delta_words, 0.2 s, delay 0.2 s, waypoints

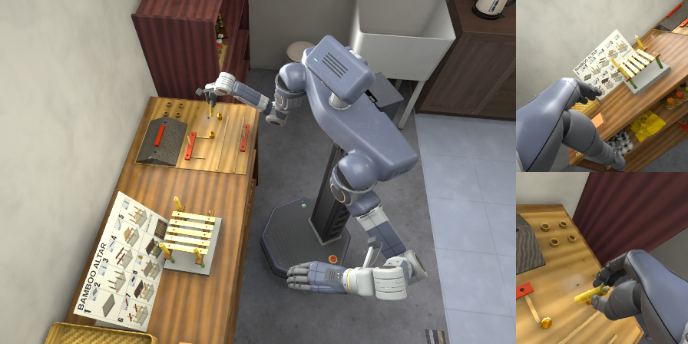R -214 1196 1121, -9 99 -5, -44 0 90, 9, tips 16 35 124, 24 60 125, 7 59 126, -10 42 59, -22 41 54. L 148 979 263, -23 97 6, 94 24 -25, 96, tips 15 12 123, 21 -106 124, 4 -106 125, -13 -107 122, -28 -104 102. Base. Camera 1374, 0 85 53, 100 0 0

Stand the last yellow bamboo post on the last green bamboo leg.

R right 10 up 20 near 90 tipnear 6 ccw 15 tipleft 7 close 9t501508498i499498499m500496498r500501498l500500499 L right 0 tipnear 1 B500500500
